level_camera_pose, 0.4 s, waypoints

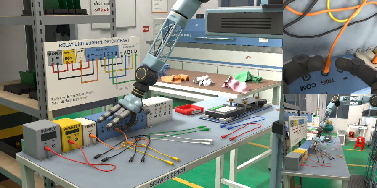R -106 522 1662, -45 89 -10, -56 -37 -74, 17, tips 0 -22 158, 30 124 157, 0 19 160, -30 125 157. Base. Camera 571, 0 21 98, 100 1 0
R473631666455589490444463426017t500500500i500500500m500500500r500500500 B500500500

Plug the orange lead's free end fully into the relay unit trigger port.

R473632665454588488447462424016t500501500i500500499r500499500
